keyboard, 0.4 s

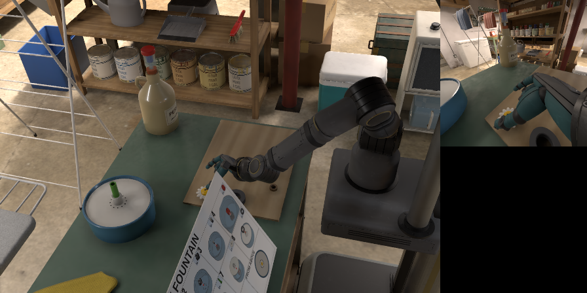R -93 963 944, -75 66 -3, -3 1 100, 47, tips 12 -1 105, 12 80 106, 6 37 62. Base. Camera 1063, -4 67 74, 100 6 0

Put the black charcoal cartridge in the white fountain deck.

> d76 f23 s15 e8 l2
